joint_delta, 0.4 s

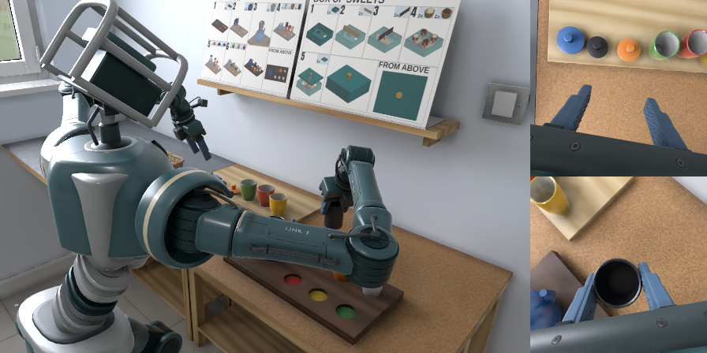R joints 77 61 -67 103 -85 73 -16, 511 -231 113, 28 42 -86, 83 -56 0, 49. L joints 128 61 -111 124 -85 76 52, 429 226 176, 37 -8 -93, -18 -98 1, 68. Torso joints 265. Base. Camera -341 -761 631, 67 62 -40, 68 -73 1

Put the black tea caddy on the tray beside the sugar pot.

R472594517577541490459488 L500500500500500501500500 B500500500
